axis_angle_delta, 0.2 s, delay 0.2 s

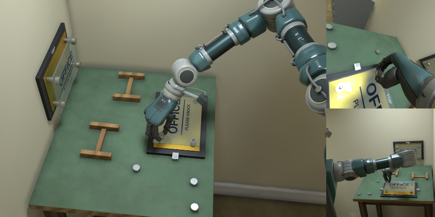R 421 -412 907, -1 2 -100, 88 47 0, 16, tips 15 30 124, 23 60 125, 6 62 125, -10 42 56, -22 41 51. Base. Camera 597 398 1919, -15 -67 -73, -98 21 1

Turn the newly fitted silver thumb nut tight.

position: -0.2 -0.3 -0.2; rotation: -0.03 0.02 -1.00 21.4; gripper: 0.1; thumb: 0.6 3.3 -1.5; index: -0.3 -1.8 -0.7; middle: -0.1 -1.7 -0.9; ring: -0.1 0.1 -0.1; little: 0.0 0.1 0.0
base: 0.0 0.0 0.0
